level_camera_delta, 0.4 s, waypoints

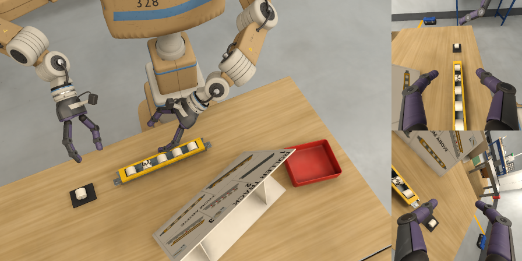R -316 756 345, 31 59 -74, -26 -70 -66, 76, tips 0 -47 146, 0 46 147. L -145 813 418, -75 58 -32, -39 0 92, 76, tips 0 47 146, 0 -45 147. Base. Camera 1024, -3 88 47, 100 4 0

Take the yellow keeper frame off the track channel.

R500598500500500500501t500500500 L500597499500500500501t500500500i500500500
